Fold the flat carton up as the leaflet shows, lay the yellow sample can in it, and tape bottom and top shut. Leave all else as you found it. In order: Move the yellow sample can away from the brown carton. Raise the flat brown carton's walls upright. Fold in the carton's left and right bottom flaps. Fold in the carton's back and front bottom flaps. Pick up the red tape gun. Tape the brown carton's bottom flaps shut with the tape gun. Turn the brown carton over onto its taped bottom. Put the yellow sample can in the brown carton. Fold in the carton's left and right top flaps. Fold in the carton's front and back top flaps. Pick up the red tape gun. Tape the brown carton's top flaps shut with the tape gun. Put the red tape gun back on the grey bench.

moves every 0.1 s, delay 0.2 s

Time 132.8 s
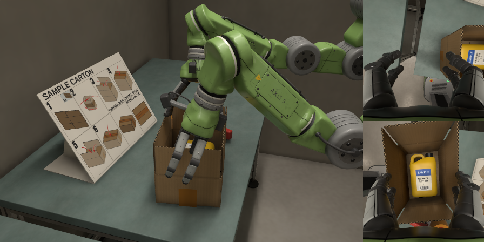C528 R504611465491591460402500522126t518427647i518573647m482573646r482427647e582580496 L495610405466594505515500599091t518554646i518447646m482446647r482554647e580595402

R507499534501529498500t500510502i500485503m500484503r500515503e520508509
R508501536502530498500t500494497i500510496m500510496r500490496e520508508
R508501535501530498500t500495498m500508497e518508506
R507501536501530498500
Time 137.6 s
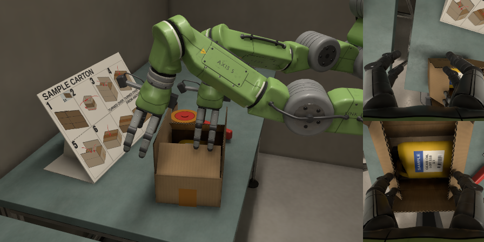C528 R512624458491600502516500599123t518430647i518570646m482571646r482430646e589574483 L469608426468594505516500599091t518553646i518447646m482446647r482554646e559581412

R502523501 L499524502
R502522501m500499501 L506522500
R502516501 L514515498
L520505497
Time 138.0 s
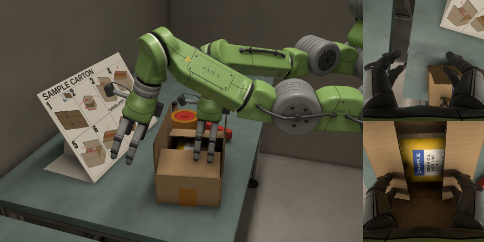C528 R512633457492600502516500599123t518430647i518570646m482570646r482430646e590577483 L463615428467594505516500599091t518553646i518447646m482446647r482554646e555582413

L527504496
Re500519501 L531507496
Rr500501501e500519501 L530512496
L527518497500500499500
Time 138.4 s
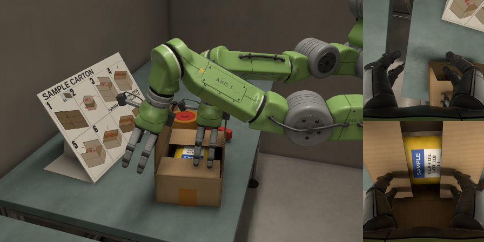C528 R512636457492600501516500599123t518430647i518570646m482569647r482430646e590579483 L471619427466594505516500599091t518553646i518447646m482446647r482554646e563589411

Rm500500499 L522522497
L518525498
L513526498
L509525499
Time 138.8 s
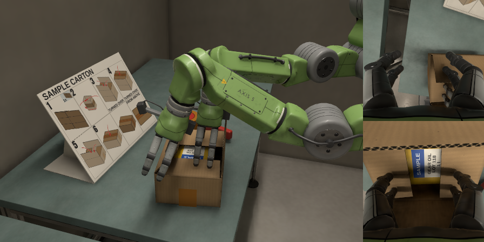C528 R512636457491600501516500599123t518430647i518570646m482569647r482430647e589582483 L481624425465594506515499599091t518553646i518447646m482446647r482553646e573596409

L506521499
L504516500r500500501
L503511500
Rm500500501
